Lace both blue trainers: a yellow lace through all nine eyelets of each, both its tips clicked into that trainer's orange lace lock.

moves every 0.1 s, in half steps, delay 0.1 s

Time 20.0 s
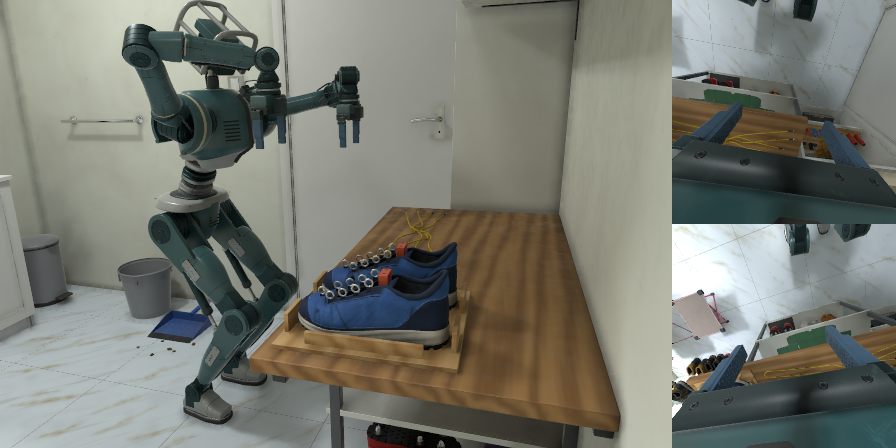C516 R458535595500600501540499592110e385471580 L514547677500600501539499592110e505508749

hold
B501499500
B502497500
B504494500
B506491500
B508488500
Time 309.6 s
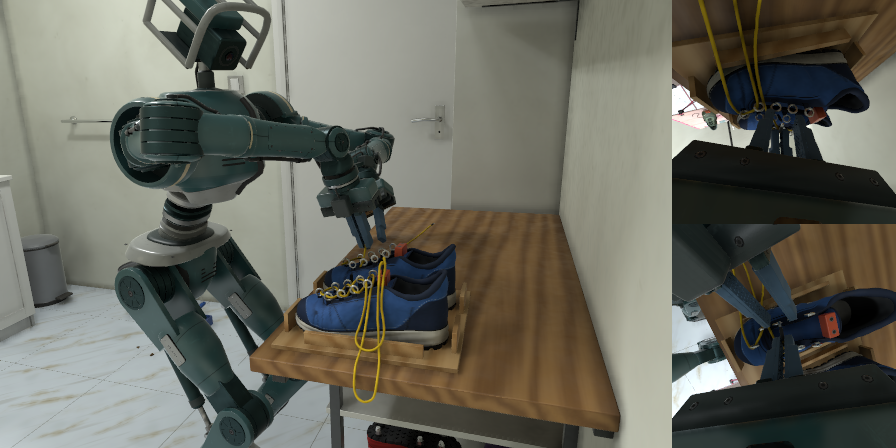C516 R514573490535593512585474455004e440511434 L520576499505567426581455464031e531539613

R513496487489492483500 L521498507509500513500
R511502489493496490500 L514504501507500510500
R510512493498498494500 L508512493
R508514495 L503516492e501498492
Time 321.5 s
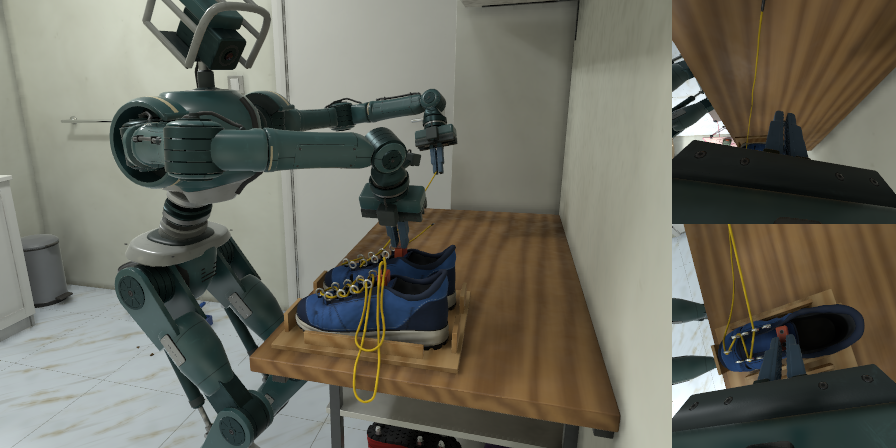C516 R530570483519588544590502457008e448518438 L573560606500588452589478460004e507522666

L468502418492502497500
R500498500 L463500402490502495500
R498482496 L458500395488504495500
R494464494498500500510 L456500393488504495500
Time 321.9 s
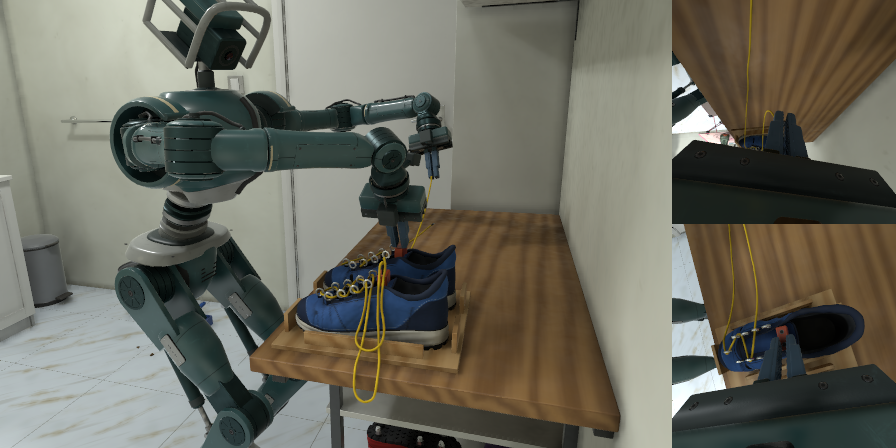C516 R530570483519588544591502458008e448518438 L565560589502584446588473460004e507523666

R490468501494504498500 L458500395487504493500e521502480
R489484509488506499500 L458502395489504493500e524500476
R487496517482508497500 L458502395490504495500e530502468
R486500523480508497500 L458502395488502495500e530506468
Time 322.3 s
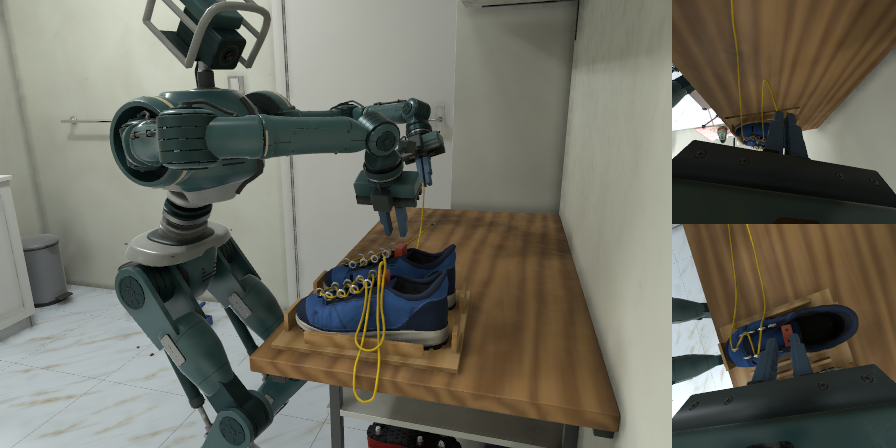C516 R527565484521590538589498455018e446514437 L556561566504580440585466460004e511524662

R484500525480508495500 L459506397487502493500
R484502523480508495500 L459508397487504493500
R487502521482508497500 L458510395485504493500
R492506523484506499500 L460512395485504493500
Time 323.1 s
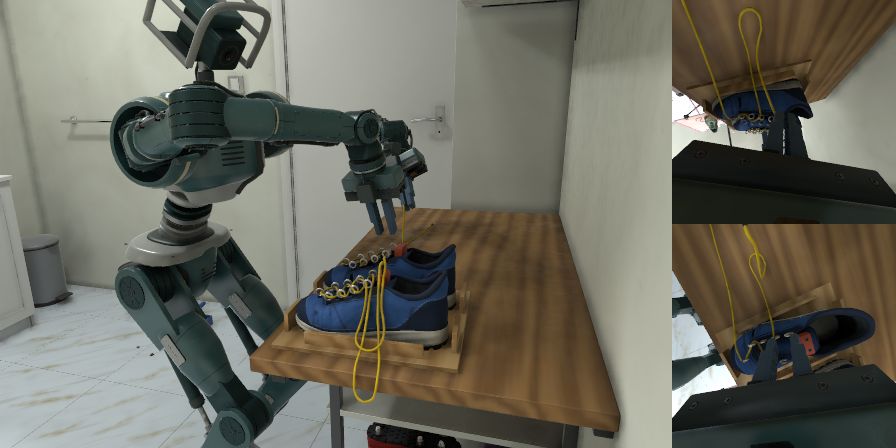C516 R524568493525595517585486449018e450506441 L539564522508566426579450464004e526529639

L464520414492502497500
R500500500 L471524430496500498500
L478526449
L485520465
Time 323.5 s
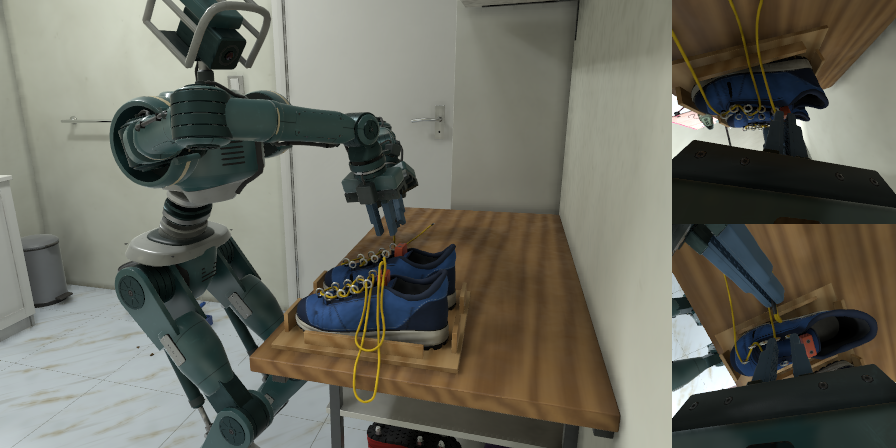C516 R524568493525595516585486449018e451507441 L531569505508562422577447465004e530534624

L493510482
hold
L500500500
L500500500
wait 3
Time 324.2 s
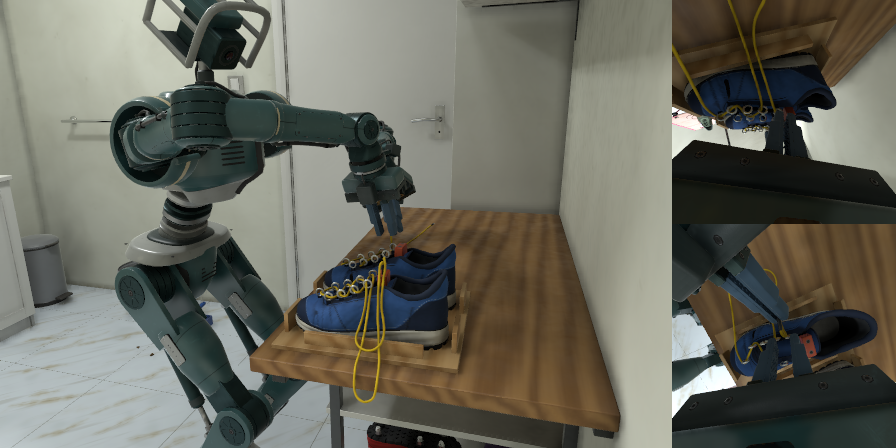C516 R524568493525595516585486449018e451507441 L530571502508562422577447465004e531536619

L500498500
hold
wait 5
R505500508
R507500514
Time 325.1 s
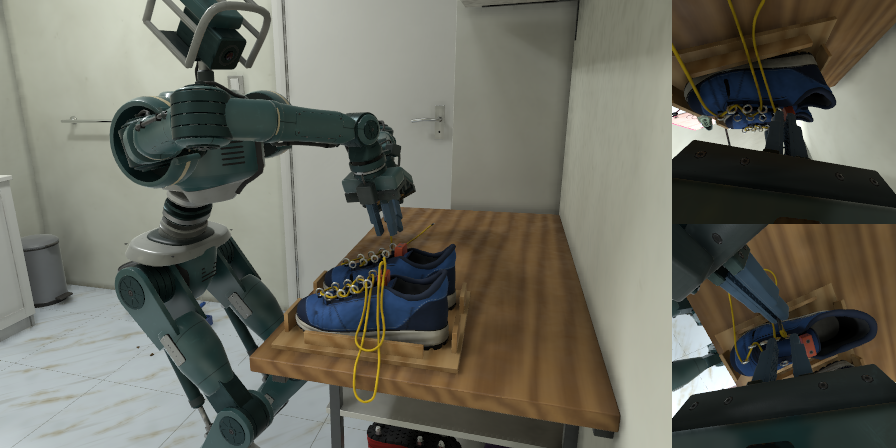C516 R524568493525595516585486449018e451507441 L530570502508562422577447465004e531536619

R509500515498500500500
R507500512
R505500508
hold
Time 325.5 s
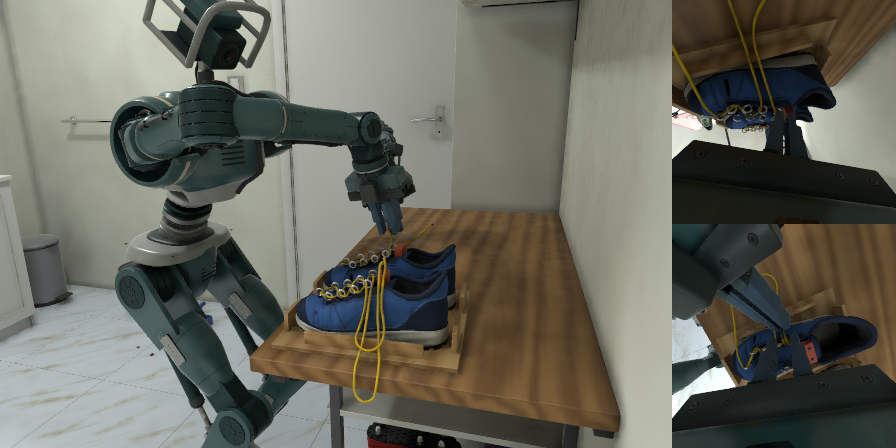C516 R526568496525596516585486449018e453506443 L530570502508562422577447465004e531536619

hold
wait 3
R500498498
hold
hold
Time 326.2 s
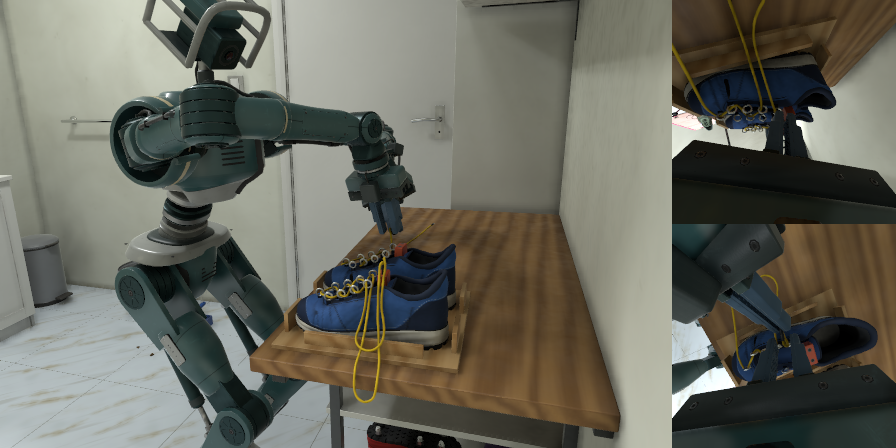C516 R526568496525596516585486449018e453506443 L530570502508562422577447465004e531536619

hold
R500500500500500498482
hold
R498500500500500500500
R500500500
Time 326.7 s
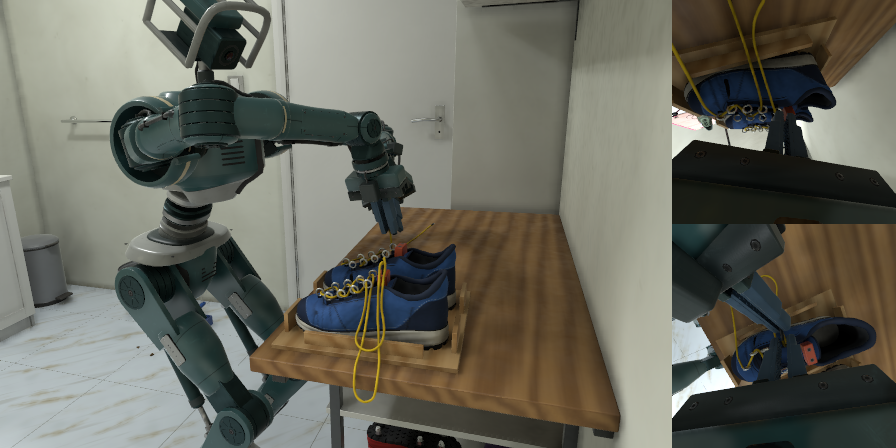C516 R526568496526595516585485449005e453506443 L530570502508562422577447465004e531536619

hold
hold
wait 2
L500500500500500500510
L500500500500500500506
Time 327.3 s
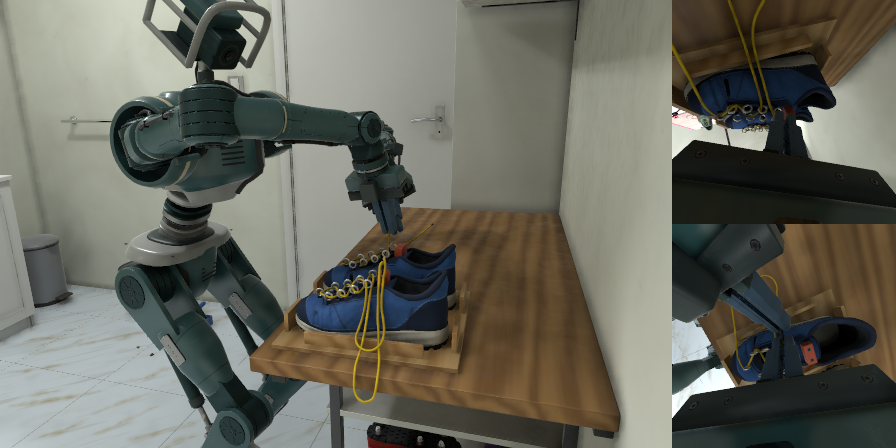C516 R526568496526595516585485449004e453506443 L530570502508562422577447465007e531536619

hold
hold
R496502494502498498500 L498500498504498500514
R491504485508496493500 L493498492512496501500
R486506471513492489500 L489498485520494505500
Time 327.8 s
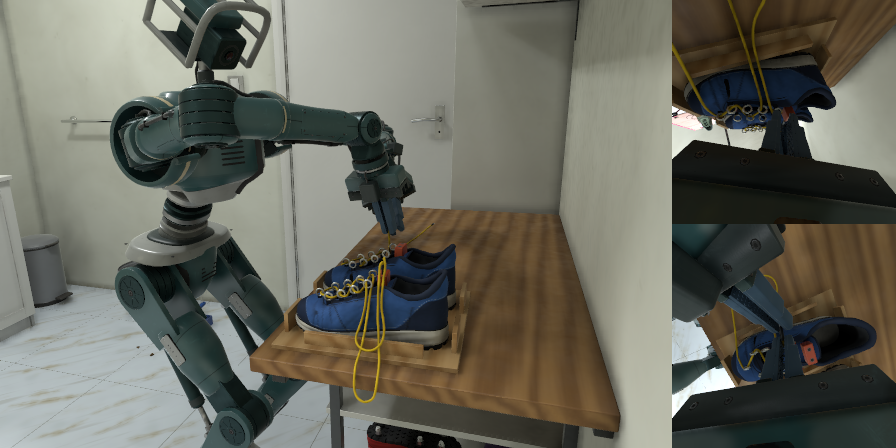C516 R525568495526595517585485450004e451507441 L530570501509564424577447465014e531535617

R481506461517490485500 L486498479529490508500
R479508457519488483500e427528455 L484496477533488508500
R477510456521488482500 L482494477533488508500
R477510458521488484500 L482494479532488506500
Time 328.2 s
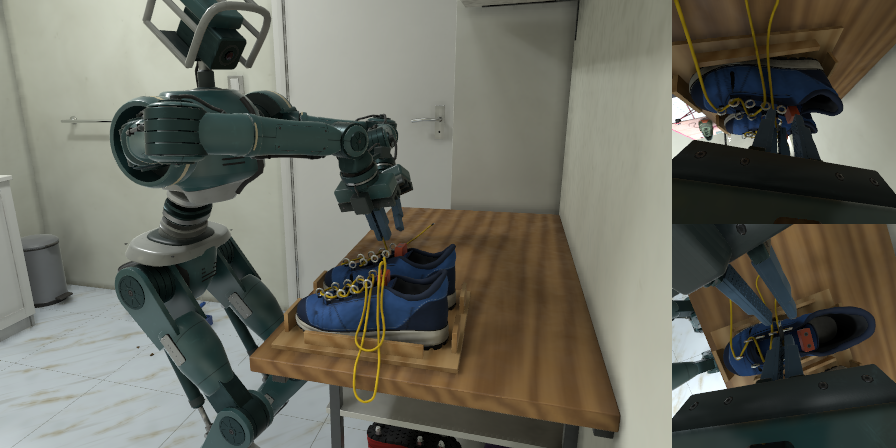C516 R522569488534590528587481454004e440512434 L527570498510577437582457461024e532530606

R477508460519490485500 L485496481532490506500
R481508463515492485500 L487498481526490506500
R486510467511494489500 L489502483520492505500
R492514470508496493500 L491512481512496503500
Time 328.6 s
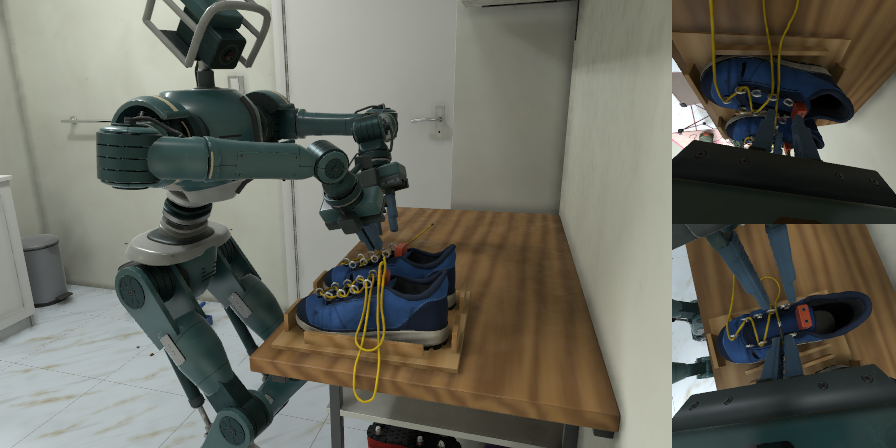C516 R517571480542580542587477457004e426519429 L524569493511589456587470460024e531523591

R496522472 L494522474
R505520480 L496524474
R515510487 L497518482
R518502497 L499512492
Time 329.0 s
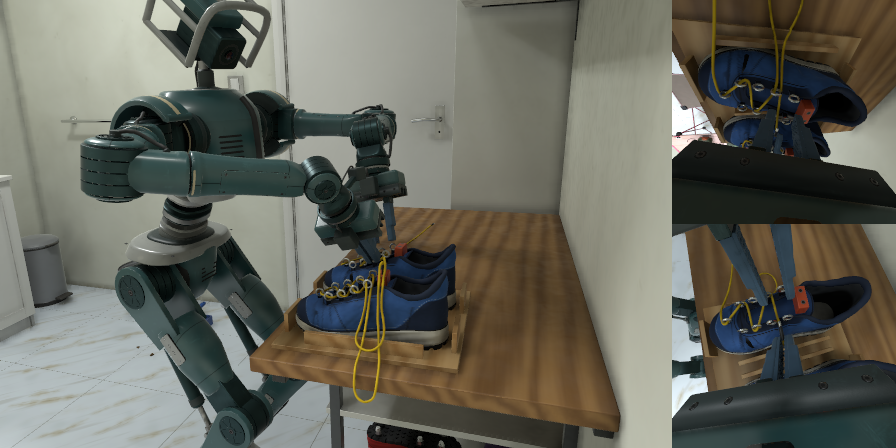C516 R517575474544577546587475458004e423522428 L522573488510592461588473460024e528524583

hold
R502498500500498500500
hold
R500500500
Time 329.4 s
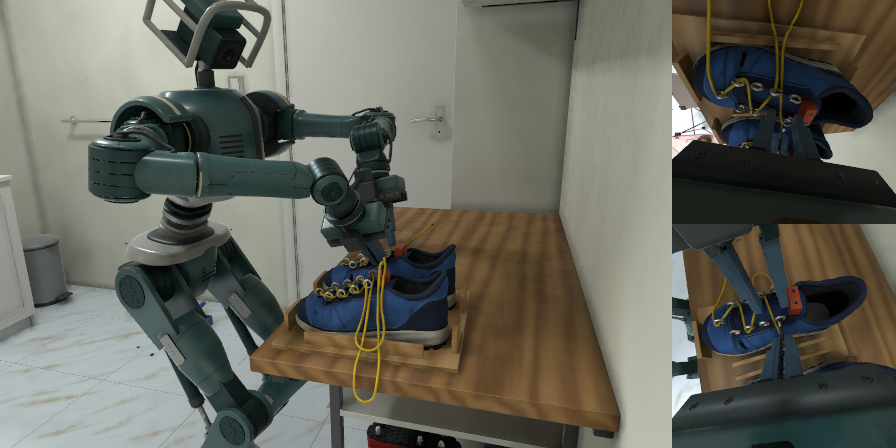C516 R519575474544577546588475459004e424523428 L522574488510592461588473460024e528525583

hold
hold
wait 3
R504506502 L504498496502500500486
R508512501500502502500 L510496493
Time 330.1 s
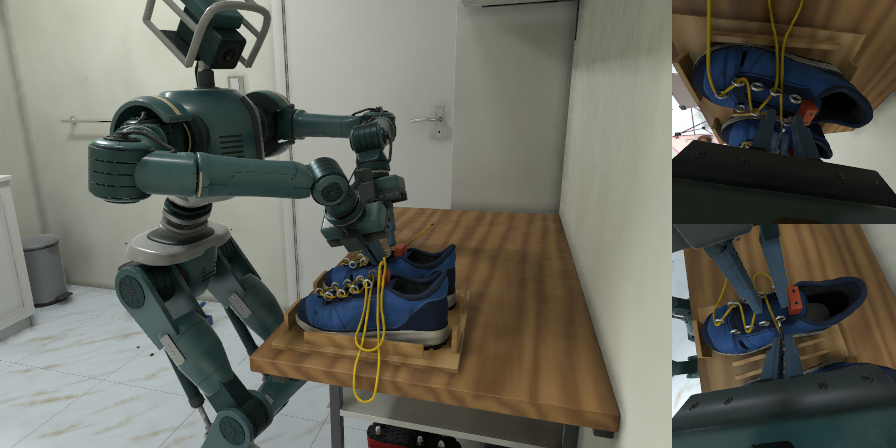C516 R519575474543577546588475459004e424523428 L522574488510592461588473460024e528525583

R506512504 L508502493
R504506506 L506508496
R505500510 L502514494
R507498514 L502514494
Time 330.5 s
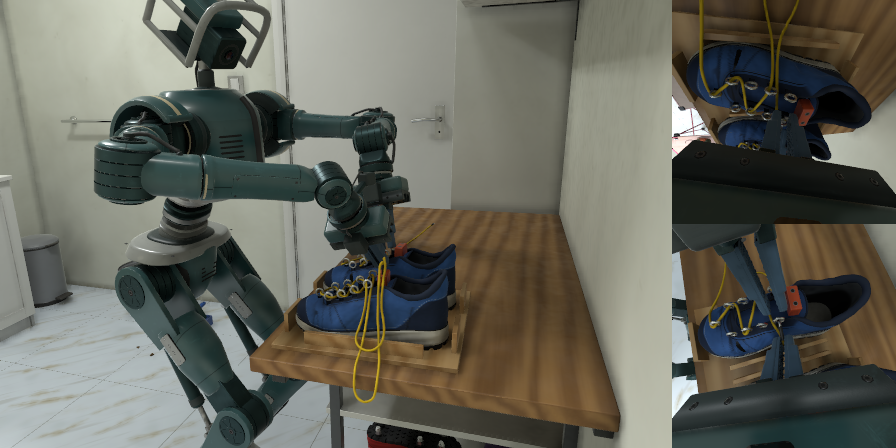C516 R520577475543578546588476458004e426523429 L524575486510592462588473460010e528525581

R507498518 L502512496
R507498518 L502508500
R505496514
R503498508
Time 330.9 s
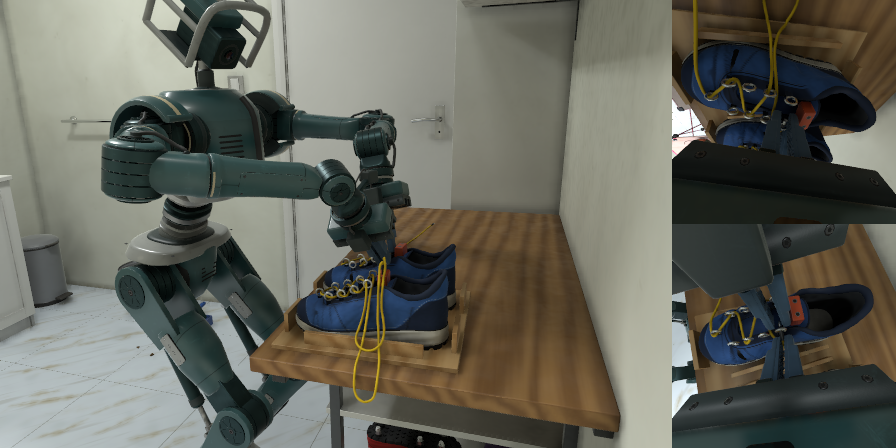C516 R522577478543578546588476458004e428523429 L524577486510592462588473460010e528526581

R502500504
hold
R500500500
hold
L500500500500500500490
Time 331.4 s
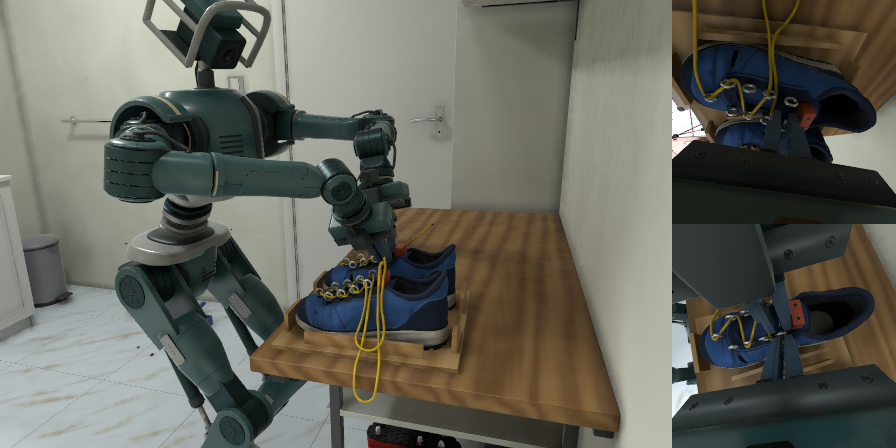C516 R522577479543578546588476458004e429523429 L524577486510592462588473460010e528526581

L502500498
hold
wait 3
L500500500
hold
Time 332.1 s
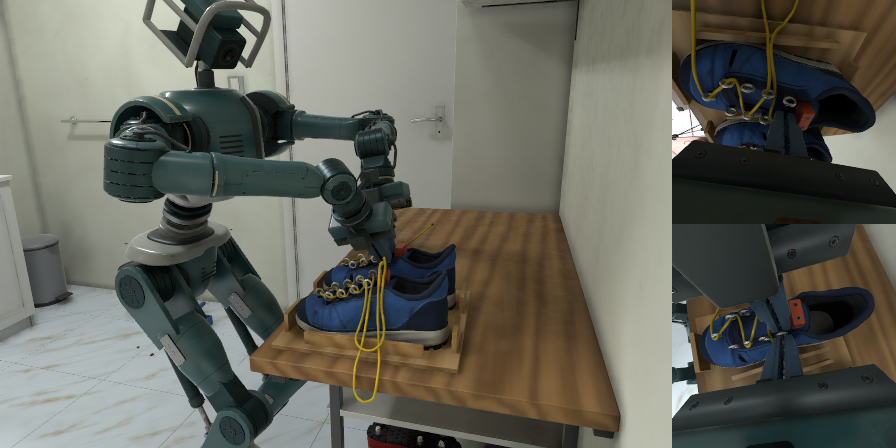C516 R522577479543578546588476458004e429523429 L525577485510592462588473460004e528526581

hold
R500500500500500500510
R498500500502500500505 L500500500502498500500
R498500500502500498500 L500498506510496495500
R498500500504498498500 L503494512521494490500e490470471
R498500500510496495500 L503492514529492488500e483462461
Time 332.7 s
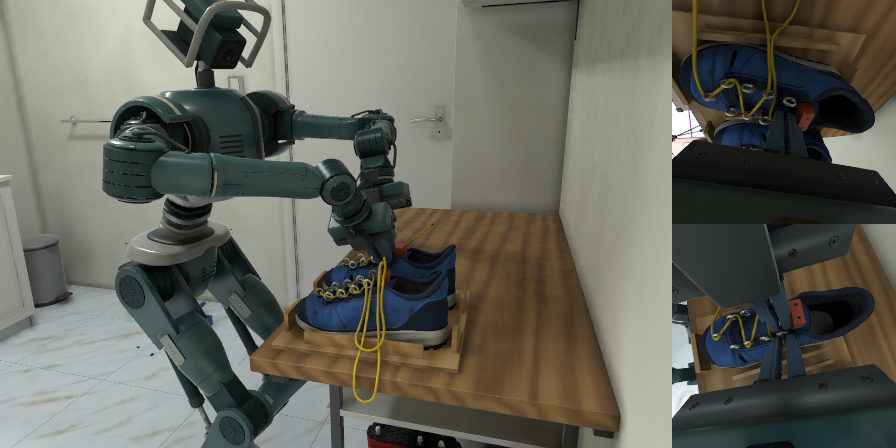C516 R522577479543577546587476458008e428523429 L525577486512593464588473460004e527526580

R498500498514496495500 L505488516531492486500
R498500498516496495500 L503486516529492488500
R498496500514496495500 L503484518523492490500
R498494500 L501486516514496493500
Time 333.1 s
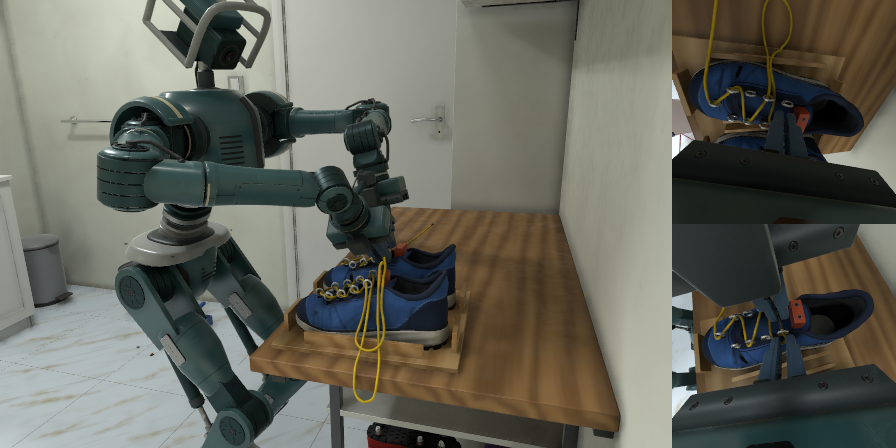C516 R521576478545571555588476458008e425527429 L526574489523597487588474460004e522517570

R498490500502500498500 L503486516504500498500
R496484500498502500500e496486498 L503488514492502505500
R494482498494502502500e498476498 L503486512484504507500
R494480498490502505500 L503486512486504505500
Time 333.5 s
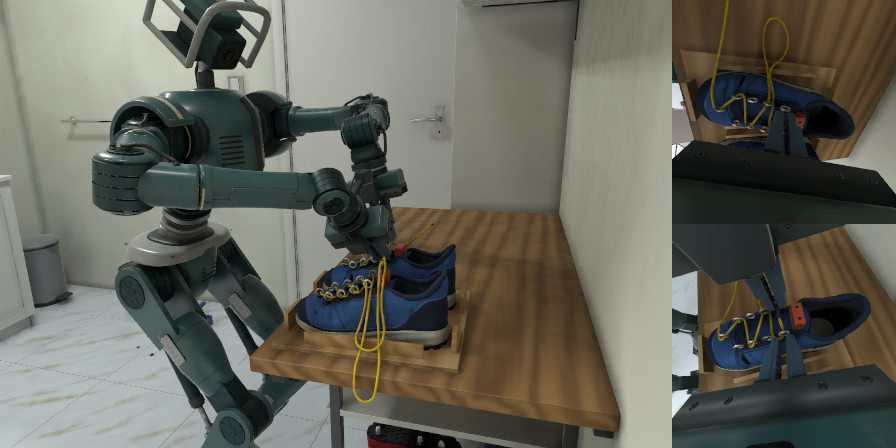C516 R521574478546569556588476458008e425526428 L526572492524596489588474460004e524516572

R496480498488504507500 L505486514
R510480501489504517500 L507490514492502507500
R525484506490502527500 L507496514485504513500
R537484511490502535500 L509500515479506516500
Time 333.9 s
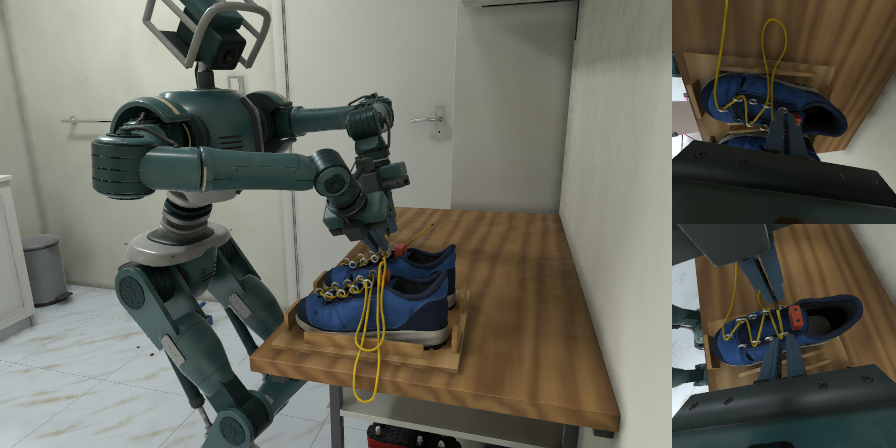C516 R520570478542576550588479458008e427521429 L527569495520596481588474460004e527517579

R537486511493502537500 L507498516479506516500
R531490510494502528500 L505498514483504513500
R521502513495502518500 L505500508489504509500
R513514515497502510500 L502500504
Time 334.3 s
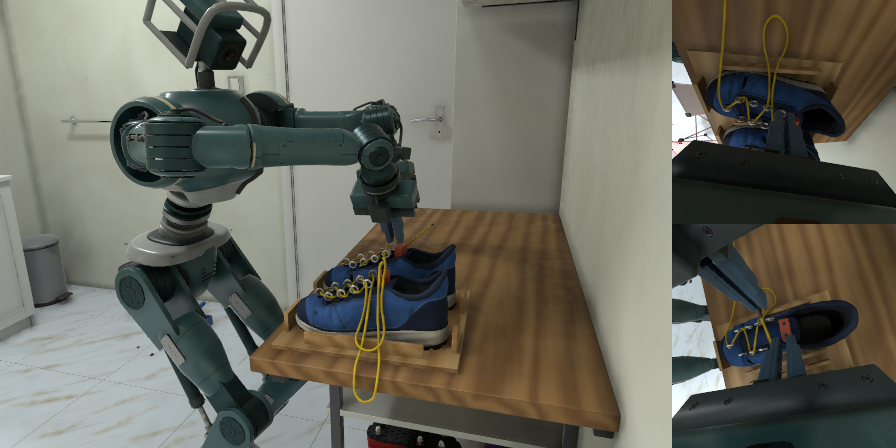C516 R528567481522587545590500457008e446515437 L528569498508594466589478460004e531522591

R509524515498500504500
R505526510
R502520504
hold
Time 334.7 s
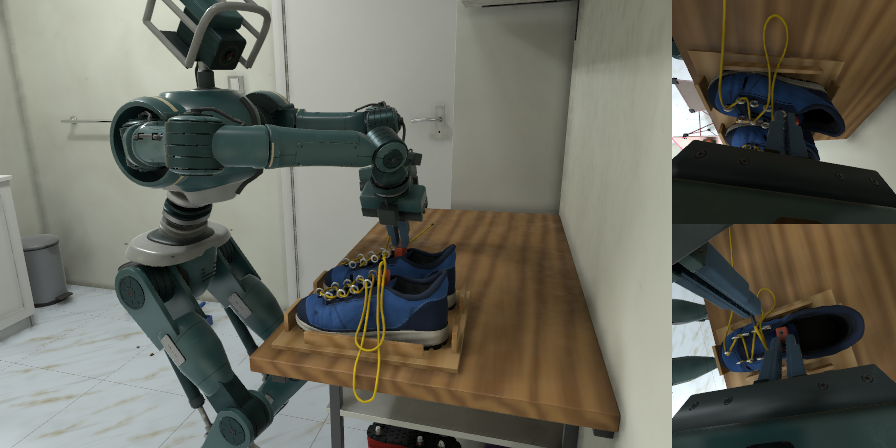C516 R530570483519588544590502457008e448516438 L529569499507594465589478459004e531522592

hold
hold
hold
R500516502 L519502511500508496500
L540500521501518492500
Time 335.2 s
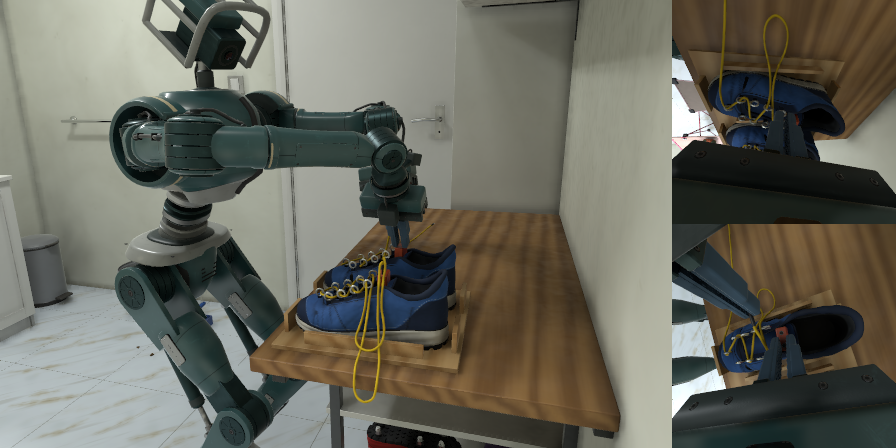C516 R530570483519588544590502457008e448517438 L528568499507594465589478459004e531522592

L556500532501524488500e507496536
L563504540501526488500e507496544
L568514547495526490500e506508558
L566526555488522497500
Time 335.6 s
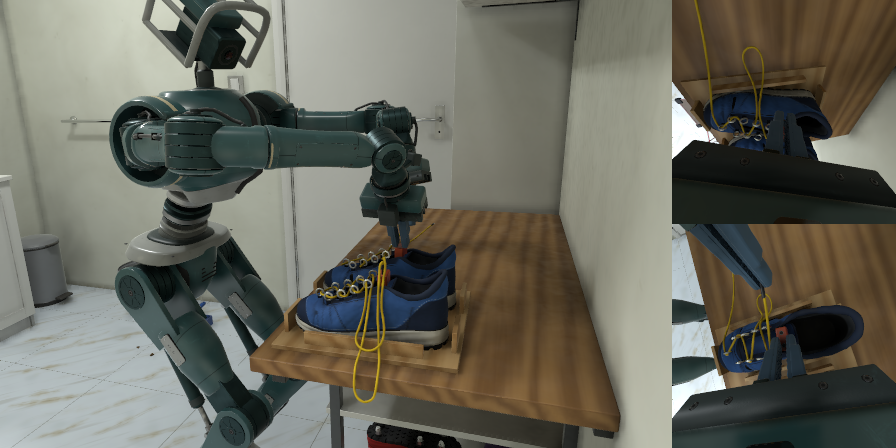C516 R530570483519587544590502457009e448516438 L538569505509593465579472446004e532522599

L562536560480516503500
L556542560474512508500
L553542562477508510500
L551538567480506507500
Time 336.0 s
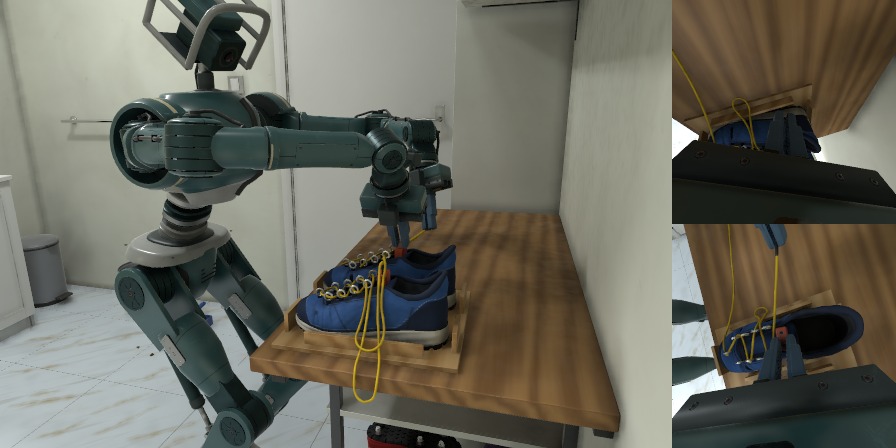C516 R530570483519587544590502457009e448517438 L552576518501587450572465440004e531532619

L551530573486502503500e481522568
L552522579490498499500e480510564
L550514583496494494500e478502564
L546512587502492494500e480498558
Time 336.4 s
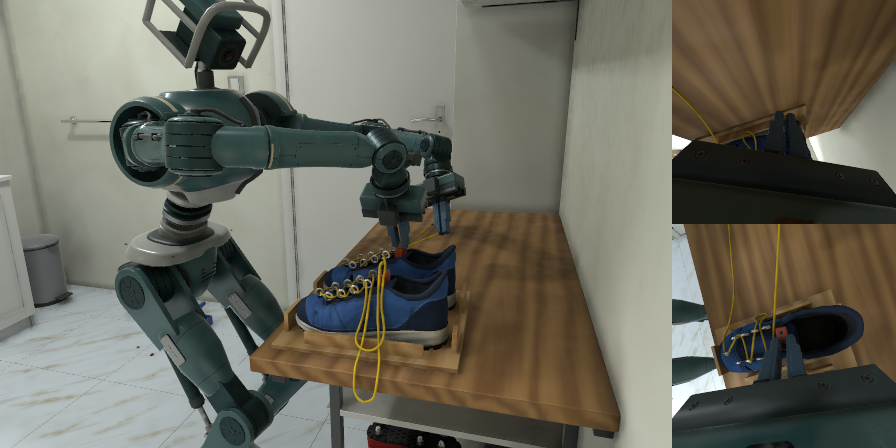C516 R530570483519588544590502457009e448516438 L563582534500581442572460444004e527536633

L546508587503492492500
L546506589503492492500
L546506587503492492500
L544508581503492492500
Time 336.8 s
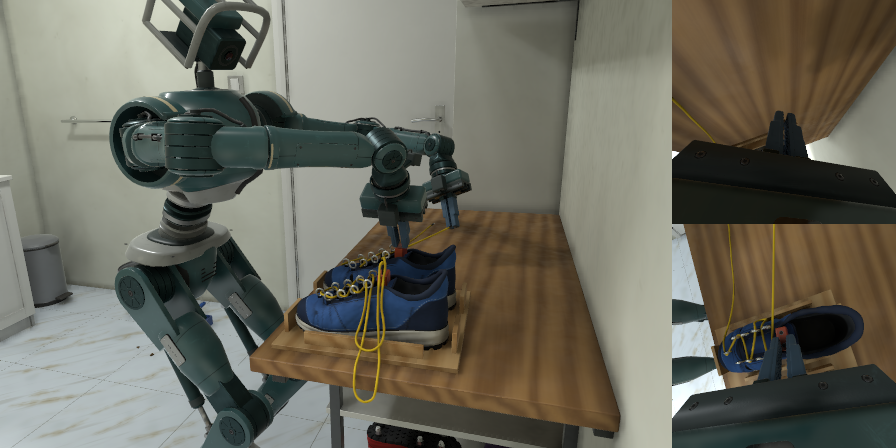C516 R530570483519588544590502457008e448517438 L572583550507582443573457447004e524535642

L534506562504494494500
L525504542502496496500
L514502521
L505502508500498500500
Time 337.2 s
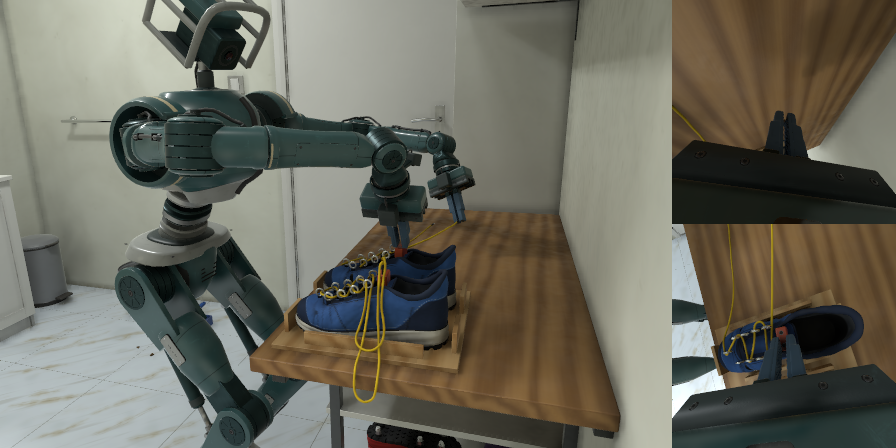C516 R530570483519588544590502457008e448517438 L579584564513582445573454449004e521535648

hold
hold
hold
hold
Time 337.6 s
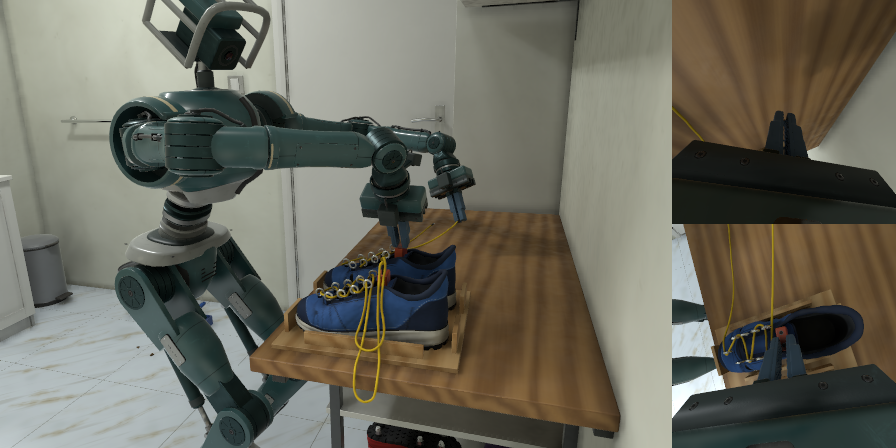C516 R530570483519588544590502457008e448517438 L579584565514582445573454450004e520535649

L502502498
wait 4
L502502502
L506504506
L509504509
